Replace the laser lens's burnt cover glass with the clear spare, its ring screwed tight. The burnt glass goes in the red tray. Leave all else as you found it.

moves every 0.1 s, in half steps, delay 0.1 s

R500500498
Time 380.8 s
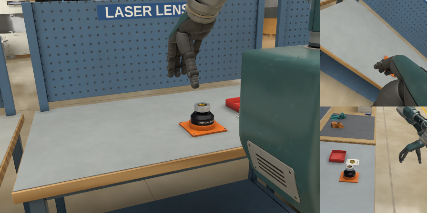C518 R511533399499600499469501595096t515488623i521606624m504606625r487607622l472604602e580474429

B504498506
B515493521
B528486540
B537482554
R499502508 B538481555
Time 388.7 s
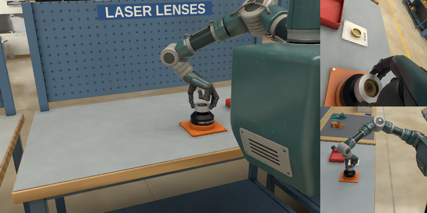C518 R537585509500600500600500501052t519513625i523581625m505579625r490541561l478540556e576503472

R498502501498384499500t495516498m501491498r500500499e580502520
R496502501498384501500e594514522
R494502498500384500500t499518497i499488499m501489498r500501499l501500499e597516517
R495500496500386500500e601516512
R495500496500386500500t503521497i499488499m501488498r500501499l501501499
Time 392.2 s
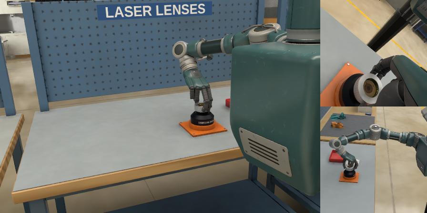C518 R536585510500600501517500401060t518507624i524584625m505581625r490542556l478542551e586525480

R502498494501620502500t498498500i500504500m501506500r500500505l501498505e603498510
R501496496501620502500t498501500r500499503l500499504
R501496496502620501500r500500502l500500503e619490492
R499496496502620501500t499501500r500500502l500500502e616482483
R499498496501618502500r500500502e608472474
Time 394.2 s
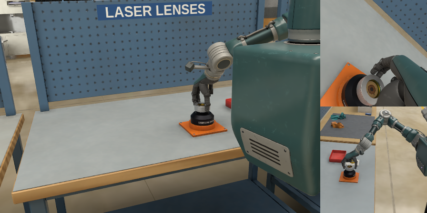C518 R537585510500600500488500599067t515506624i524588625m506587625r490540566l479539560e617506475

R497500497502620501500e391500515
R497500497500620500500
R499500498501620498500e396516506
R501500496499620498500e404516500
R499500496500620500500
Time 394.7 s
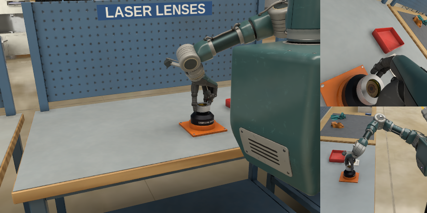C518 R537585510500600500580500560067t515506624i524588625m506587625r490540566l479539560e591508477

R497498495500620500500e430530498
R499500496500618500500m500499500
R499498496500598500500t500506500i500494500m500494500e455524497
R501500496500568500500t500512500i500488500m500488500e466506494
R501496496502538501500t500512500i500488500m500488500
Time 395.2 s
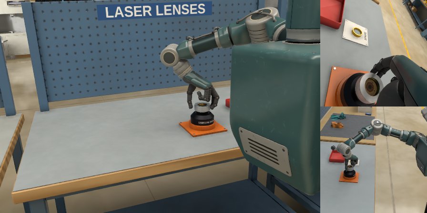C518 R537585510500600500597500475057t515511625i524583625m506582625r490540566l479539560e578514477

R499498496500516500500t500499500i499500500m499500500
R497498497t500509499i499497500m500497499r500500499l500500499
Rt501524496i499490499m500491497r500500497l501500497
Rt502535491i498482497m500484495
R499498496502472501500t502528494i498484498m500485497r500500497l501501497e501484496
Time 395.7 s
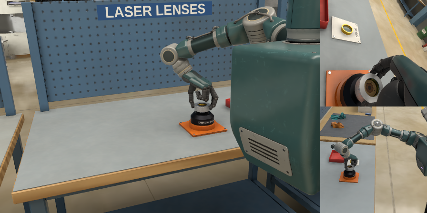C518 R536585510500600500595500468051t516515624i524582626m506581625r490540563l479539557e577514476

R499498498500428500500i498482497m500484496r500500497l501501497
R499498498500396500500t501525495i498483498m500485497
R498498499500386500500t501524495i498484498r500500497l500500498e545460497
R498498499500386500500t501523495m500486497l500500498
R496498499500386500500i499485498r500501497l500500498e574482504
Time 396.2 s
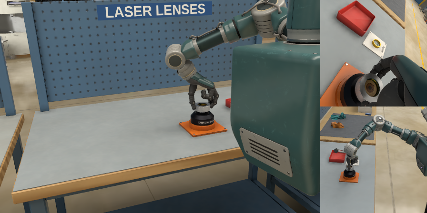C518 R537585509500600500589500546051t515515624i524582626m506581625r490540559l479540554e586505475

R496498499500384500500t501522496m500487497l500501498
R496498499500384500500i499486498e605508507
R495498496500384500500t503522496r499501499e611522504
R495498496499386502500r499501499l500501499
R495500496499388502500t505522496
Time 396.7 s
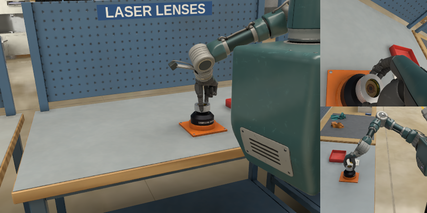C518 R537585510500600500510500600051t513515624i524581625m505580625r490542557l479541552e611507476

R495500496500388500500r500501499
R495500496500396500500e591536483
R495500494498406501500
R495500494498414501500i499488499m501489498r500501499
R494502492498420501500
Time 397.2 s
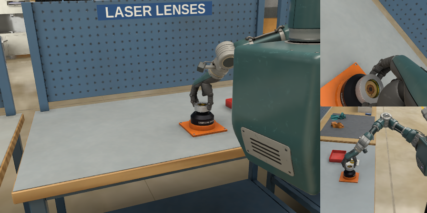C518 R537585510501600500430500572051t514514624i524580625m505579625r490542556l478541551e630513472

R494500492498426501500
R494500492498428501500e511542503
R494500492498424501500e505572510
R494502492498420501500e492574514
R495502490496416499500
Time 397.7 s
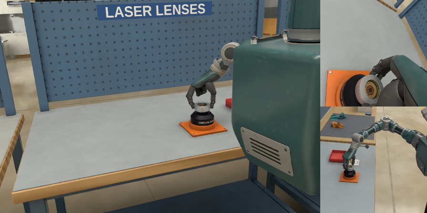C518 R537585510500600501401500514052t514512624i524579625m505578625r490543556l478541551e633525473

R495502490496406499500
R497502491496394499500
R497502491496386499500t504524496i499491499m501492498e406526528
R497502491496384499500e390514525
R497500491496384499500e379506520
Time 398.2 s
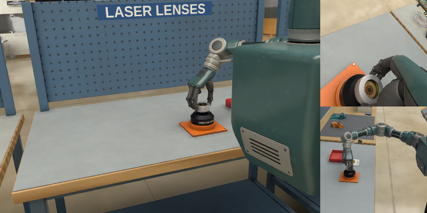C518 R537585510500600501427501431052t516512624i524579625m506577625r490543556l478541551e615532479

R498500491496384499500e375506512
R498500491499384498500e377504505
R498500493499386498500t500524496m500493499e384498496
R498500493499388498500e398484490
R500500494499392498500t498524496e414462488
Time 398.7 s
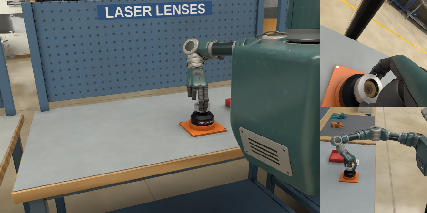C518 R536585510499600501518501402052t518513624i524580625m506578625r490543556l478541551e588530480

R499500496499410498500t499511499i499495499m500496499e437460487
R499500496499436498500t500499500i500499500m500499500
R499500496501472498500t500498500i499500500m500500499e478486496
R499498496501508498500t500497500i500501500m500501500
R499498498502552499500t500498500i500501500m500502500
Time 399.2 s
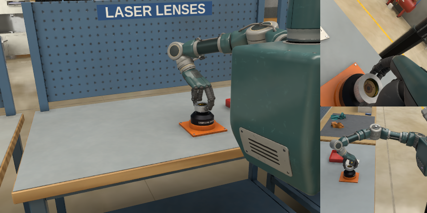C518 R536585510499600500557501418056t519510624i524582625m506580625r490543556l478541551e580523479

R499500498502588501500t500497500i500502500m500503500
R501500496502612501500t498495500i500505500m500507500r500499502l501498502e565506511
R504498495500618500500t497496500r500498506l500498505
R502496494500620500500t497498500r500499505l501498505
R499498496499620502500r500499503l500499503e616494497
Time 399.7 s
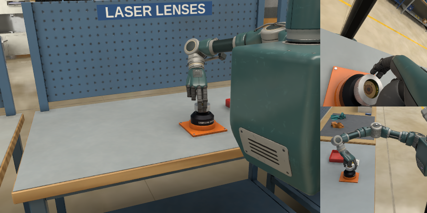C518 R537585510501600501470501404067t516506624i524587625m506587625r490541560l478539555e598525481

R499498496501620502500r500498503l500500502
R499498496501620502500r500498503l500500502e617478479
R499498496501618502500r500499503
R499498496502614501500r500500502l501500502e584464471
R499498496502602501500
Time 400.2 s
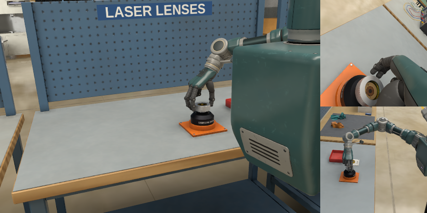C518 R537585510501600500403501476067t515506624i524587625m506587625r490539564l479539558e625519475

R499498496503586503500t500501500r500501501l500500502e532444476
R499500496501574502500r500501501l500500501
R499498498502570501500
R499498498502564501500
R501498496502558501500e465430483
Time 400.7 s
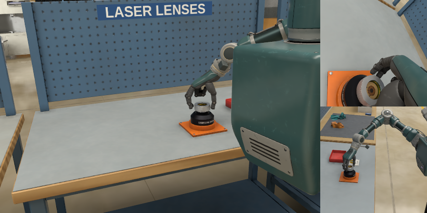C518 R536585510500600501409500541066t515506624i524587625m506587625r490540566l479539560e626501470

R501498496500554500500e474460490
R501498498500554500500e488492498
R498500499500562500500e499522510
R497500497502576501500e496544522
R496498499502590501500e483558530
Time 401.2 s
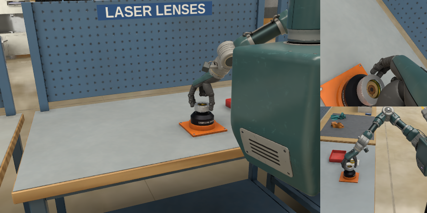C518 R537585509501600500442500581066t515506624i524587625m506587625r490540566l479539560e623500470

R498496499503604503500e461554532
R498498499501614502500
R497498497502618501500
R497498497500620500500e389502515
R499500496500620500500
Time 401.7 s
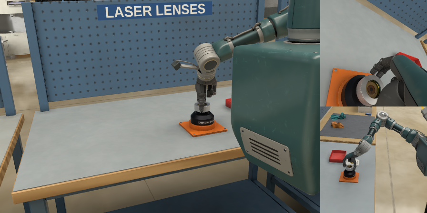C518 R536585510499600501534500594066t515506624i524587625m506587625r490540566l479539560e605507477

R499500496500620500500e403514504
R499500496500620500500e406516499
R499498496500620500500
R499500496500620500500e432532498
R499500496500616500500t500502500i500497500m500498500e442532497
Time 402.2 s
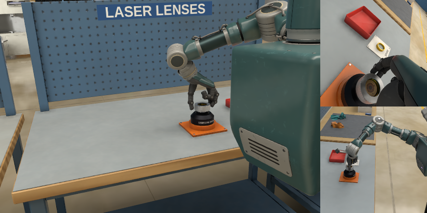C518 R537585510500600501599500517066t515506624i524587625m506587625r490540566l479539560e584512477

R499498498500590500500t500508500i500492500m500492500
R499498496500560500500t499512500i500488500m500488500e469502493
R501498496500530500500t499511500i499500500m500489500
Rt500502500i499499500m501500500
Rt501510499i499495500m500497499r500500498l500500498
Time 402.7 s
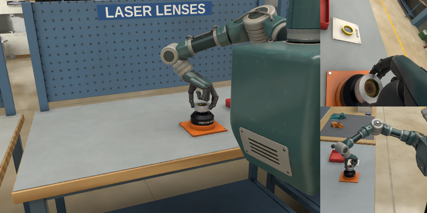C518 R537585510500600500595500468054t515513625i524583625m506581626r490540566l479539560e577513476

Rt501518497i499489499m500493498r500500497l501500497
Rt501519497m499491498
Rt501521496i499486498m500488497r500500497l501501497
Rr500500497
R499496496l500500498
Rr500500497l500500498
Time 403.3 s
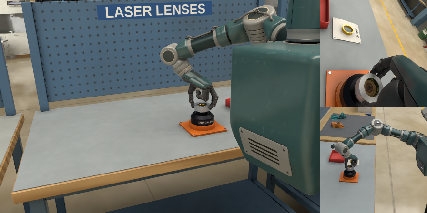C518 R537585509500600500595500469052t516514624i524582625m506580625r491540561l479540555e578513476

hold
Rr500501497l500501498
hold
R499496498500480500500
R499496498500438500500t500521496r499501499l500501499e510472495
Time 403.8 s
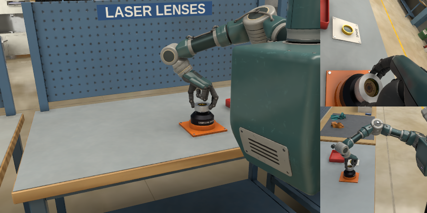C518 R537585509500600500596500473052t516514624i524582625m506580625r491541557l479541552e578513476

R499496498500404500500
R499496498500388500500
R498496499500386500500r500501499l500501499e553462497
R496496499500384500500e570476502
R496496499500384500500
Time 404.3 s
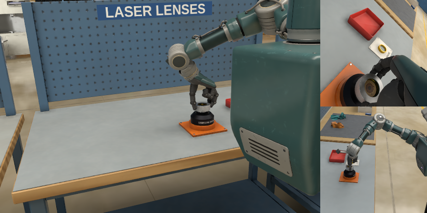C518 R537585509500600500580500559052t514515624i524582625m506580625r490542556l478542551e589503475

R495498496500384500500e604512508
R495496496500384500500
R495496496500386500500
R493498496500386500500t504521497r500501500
R493498494500386500500e612546488
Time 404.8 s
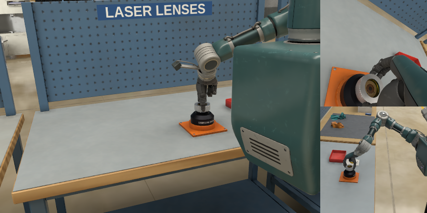C518 R537585510501600500494500600052t512514624i524581625m506580625r490543556l478542551e615506475

R495498494500390500500t506522497m500488498e601544484
R495498494499402502500
R496500493498412501500
R494500492498418499500
R494500492498424499500
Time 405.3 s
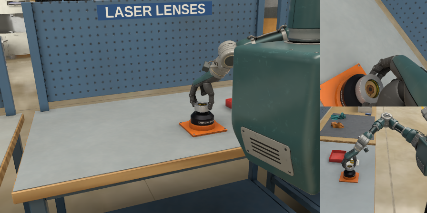C518 R537584510501600501422500563052t513514625i524580625m505580625r490543556l478542551e632514472

R494500492498428501500e516544503
R494500492498426501500t506523496i499489499m500490498e508566509
R495500490498420501500e494570513
R495500490498416499500e478560516
R495500490496406499500e454542522
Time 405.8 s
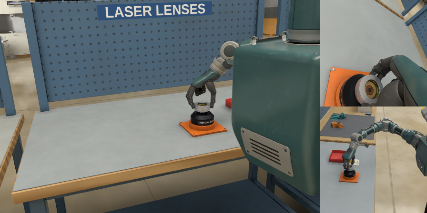C518 R537584510500600502400500502052t515512625i524579625m505578625r490543556l478542551e632526474

R497500491496394499500e429530527
R497500489496386499500e407528530
R497500489496384499500i499491499m501493498e394522526
R497500491496384499500e383512519
R498500491499384498500e374508516
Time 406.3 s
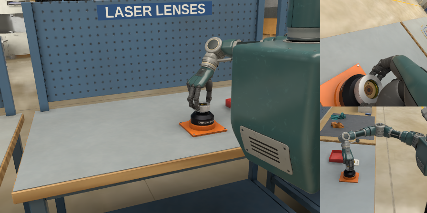C518 R537584510499600501441501420052t517512625i524579625m505577625r490543556l478542551e610531480

R498500491499384498500t500525496e377500505
R498500491497386497500e384498496
R500498494499386498500e395490493
R500498494499386496500t498522496i499491499m500494499e407468489
R500498494499406496500t499510499i500496500m500497500e433456486
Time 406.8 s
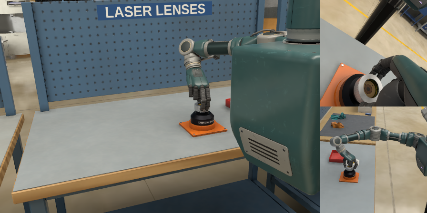C518 R537584510499600501535501406051t518513625i524580625m505578625r490543556l478542551e585528480

R499498496499434498500t500499500i500499500m500499500
R499498496498474499500t500498500i499500500m500500499
R499498496501512498500t499497500i499500500m500501500e497500497
R499498496501556498500t499497500i500501500m500502500
R499498496500592500500t500496500i500503500m500504500e539510508
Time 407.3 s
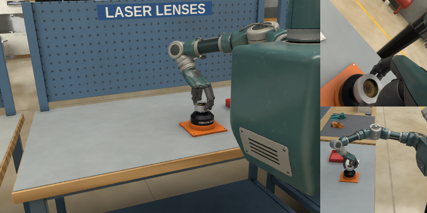C518 R536584509500600501546501411057t518509625i524582625m505580625r490543556l478542551e582524479

R503502497500612500500t499496500i500506500m500507500r500498503l501498502
R503500497502618501500t498497500i500505500m501506500r500499503l500499503e593504509
R501500496502620501500t498499500r500498507l500499504e608494503
R499496496501620502500t498500500r500500504l500499503
R499498496501620502500r500500504l501497504e619486488
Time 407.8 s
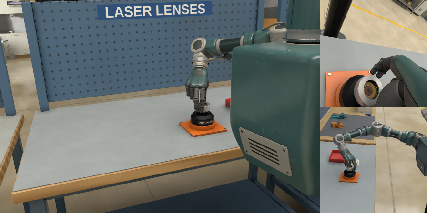C518 R537584510501600501449501414067t516506625i524587625m506587625r490541562l478541555e605524480

R499498496501620502500r500500502l501498503
R499500496501618502500r500500502l500500504e602472472
R501500496501612502500r500500502l500500502
R499498496502602501500
R499498496502586501500r500499501e530444476
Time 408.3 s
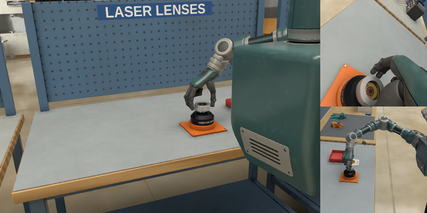C518 R537584510501600500400501496067t515506625i524587625m506587625r490541565l479539559e628516474

R499498498502574501500
R499498498502568501500
R499498496502562501500l500501500
R501498496502558501500e471438485
R501498496500556500500e479468494
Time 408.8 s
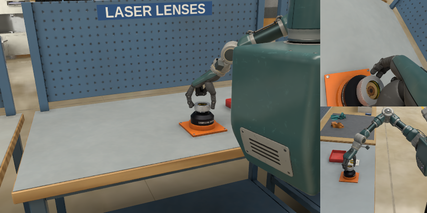C518 R537584509500600501414500551067t515506625i524587625m506587625r490540566l478539559e625498469

R499500498500558500500e491500503
R498500499502568501500e498528514
R498498499502582501500e493548523
R496496499503596503500e476558530
R496496499501608502500e450556533
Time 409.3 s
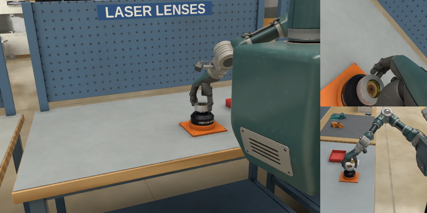C518 R537584509500600500462500592067t515506625i524587625m506587625r490540566l478539559e622505473

R497498497501616502500
R497498497500620500500
R497498497501620498500
R499500496501620498500e393506507
R501502496500620500500e399504501
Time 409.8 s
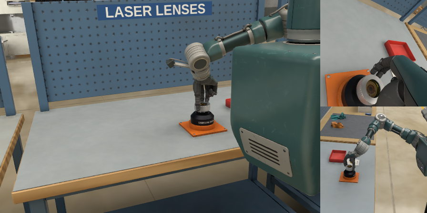C518 R536584510500600500559500581067t515506625i524587625m506587625r490540566l478539559e599510478

R499500496500620500500
R499500496500620500500e423526498
R499500496500618500500e431520494
R499498498500608500500t500502500i500496500m500496501e442512491
R499498496500582500500t500508500i500491500m500491501e461506492
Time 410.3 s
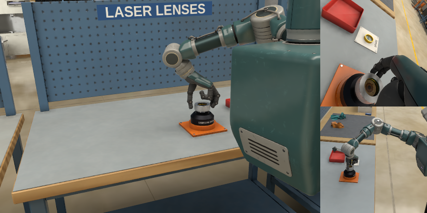C518 R536584509500600500600500491066t515506625i524587625m506586625r490540566l478539559e581513477

R501498496500550500500t500510500i500488500m500488500e471494491
R501498498502522501500t500510500i500501500m500495500
Rt500500499i499500500
R497498497500500500500t501507499i499495499m500495498r500500499l501500499
Rt502515498i499489499m500489497r500500497l501500497
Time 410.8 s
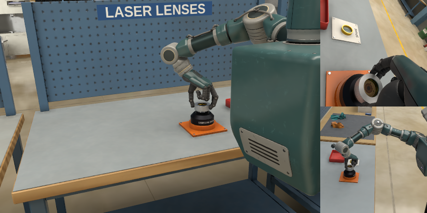C518 R537584509500600500595500468054t515513624i524582625m506581626r490540566l479539559e577512476

Rt502520497i499488498m500487496
R499498498500486500500i499489499r500500497
R499498498500448500500t502521497i499487499m499486497r500500497l500500498
R498496499500408500500l500500498e522464496
R498496499500388500500r500500497l500501498
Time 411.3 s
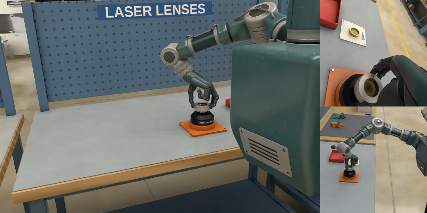C518 R537584509500600500600500499051t516514624i524581625m506579626r490540561l479540555e580509476

R496498499500384500500t501520497r500500497l501501498
R496498499500384500500e570478502
R494498498500384500500r500501498l500501498e584494506
R494498498500384500500e602514510
R494498498500384500500
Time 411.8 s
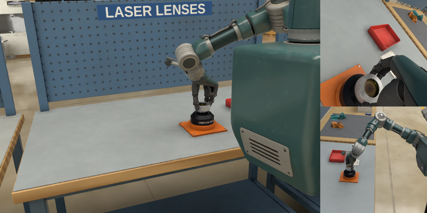C518 R537584510500600500555500583051t514514624i524581626m505579626r491541558l479541552e598504476

R493498496500384500500r499501499l500501499
R493498494500382500500
R493500494500382500500e615538487
R494500492499386502500t505521496r500501499e599540484
R494500492499398502500
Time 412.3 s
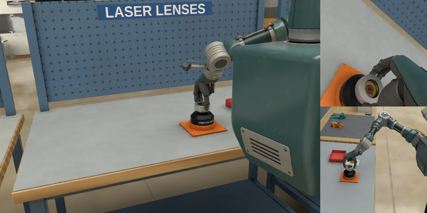C518 R537584510501600500461500592051t513514624i524580626m505579626r490542557l478542551e624510474

R494500492500408500500
R495500490498416499500
R495500490498422501500
R495500490499426502500e516536501
R495500488499424502500e510562507
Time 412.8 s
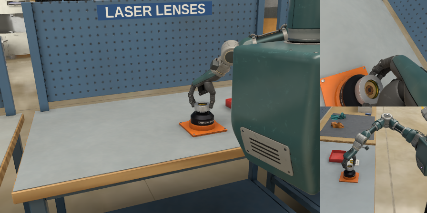C518 R537584510500600501411500545051t513512624i523579625m505578625r490542556l478542551e633516472

R495500488498420499500t506523497i499490499m501489497r500501500e496572513
R495500488498416499500e480564517
R495502488498406499500e458544521
R497502489498396499500
R497500489498386499500
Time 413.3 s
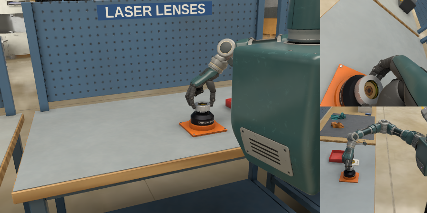C518 R537584510500600501404500471051t514511624i523578625m506577625r490543556l478542551e626529476

R499500489498384499500
R498500491498382499500e382514523
R498500491498384499500e376500515
R500500492499384498500e377498507
R500500492501384498500e385498499
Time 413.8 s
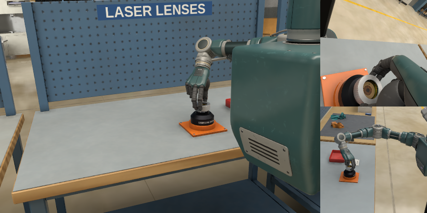C518 R536584510499600501472500404051t517511624i523578626m506576625r490543556l478542551e599531481

R500500494499384498500e392492492
R501500496499384498500t499524496m500492498e408472487
R501498496499398498500t499512499i500496499m500496499e429458487
R501498498501426498500t499499500i500499500m500499500e455464489
Rt500498500i500499500m500500499
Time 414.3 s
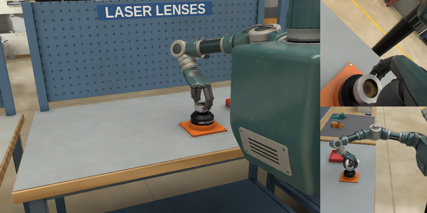C518 R536584509500600500556500417053t518511624i524580625m506578625r490543556l478542551e581524479

R501498498500504500500t499497500i499500500m500501500
R501498498500546500500t500497500i500501500m500501500
R501500498500584500500t500497500i500502500m500502500e534510506
R501500496502608501500t499495500i500507500m500509500r500498503l500498502
R501500496502618501500t498498500i500506500r500497504l500499503e587498510
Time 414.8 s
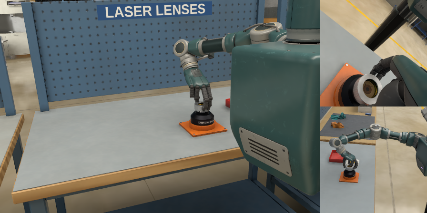C518 R536584510500600501513501401061t518507625i524584626m506582625r490543557l478542552e587525480

R501498496502620501500t498499500m500506500r500497504l501498505
R499498496501620502500t498501500i500501500r500499505l500499504
R499498496501620502500r500500504e620490490
R501498496501620502500r500501503l500500502
R499498496501618502500r500500502e604470473
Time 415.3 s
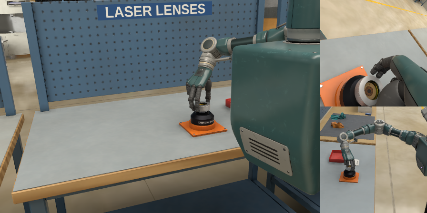C518 R537584510501600500421501439067t515506625i524588626m506588625r490540564l478540557e616522479

R499498496501614502500r500500502l501500502
R499498496504604501500
R499498496504588501500e535446475
R499498496502576501500l500499501
R499498498502572501500
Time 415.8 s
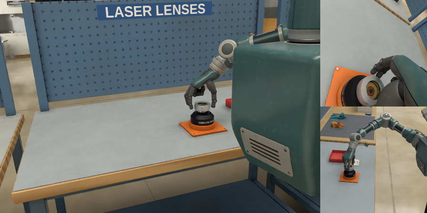C518 R537584510501600500402500519067t515506625i524588626m506588625r490540566l479539559e629509472

R499498498502566501500e468416480
R499498496502558501500e465430483
R501498496500554500500e476460491
R501500496500554500500e490492499
R500498500500562500500e497518510
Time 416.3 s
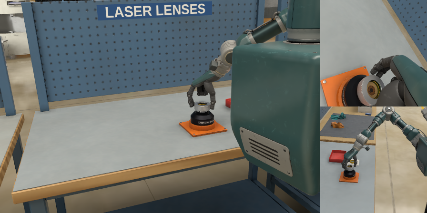C518 R537584509501600500424500565067t515506625i524588626m506588625r490540566l479539560e623496468

R496498499501576502500e498542520
R496498499503590503500e485556529
R496498499504604501500e466566536
R496498499502614501500e435552535
R497498497500620500500
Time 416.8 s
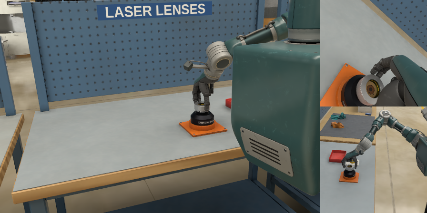C518 R537584510500600500494500600067t515506625i523588626m506588625r490540566l479539560e616508475

R497498495500620500500
R499498496500620500500e395508510
R499500496500620500500e397504502
R499500496500620500500
R499500496501620498500e417524498
